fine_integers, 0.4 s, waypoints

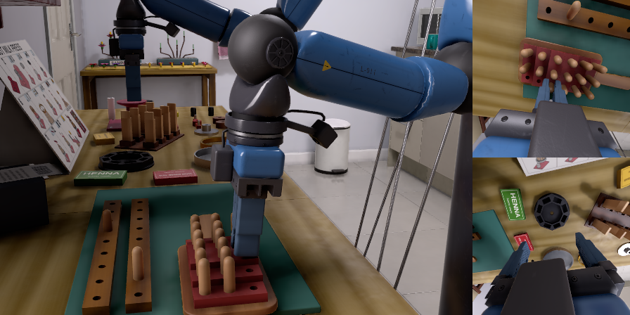R 583 -261 165, 0 0 -100, 0 -100 0, 94. L 456 320 63, 8 -1 -100, -1 -100 0, 11. Base. Camera 569 869 316, -18 -95 -26, -98 18 0
58321,-26056,16537,31410,-2,-30,9400,45596,32006,6262,31340,-177,1286,1115,0,0,0

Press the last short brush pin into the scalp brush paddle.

58263,-26146,16634,31412,-10,-10,9400,45539,31992,6471,31325,-293,1407,21,-53,16,4
